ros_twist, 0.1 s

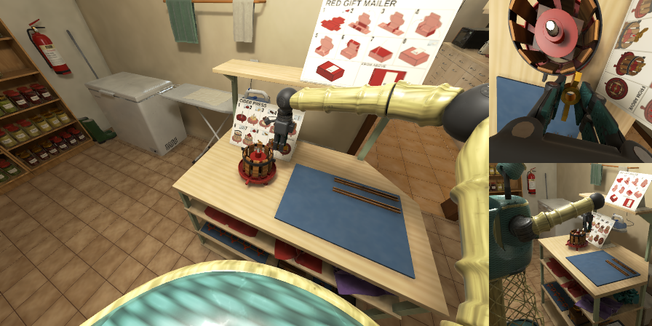R 803 90 198, 0 0 -100, 99 -14 1, 27. Base. Camera 128 28 712, 68 25 -70, 34 -94 0

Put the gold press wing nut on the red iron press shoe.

twist: {linear: {x: -0.081, y: 0.190, z: 0.098}, angular: {x: 0.00, y: 0.00, z: 0.00}}
gripper: {position: 0.000}
cmd_vel: {linear: {x: 0.000, y: 0.000}, angular: {z: 0.00}}
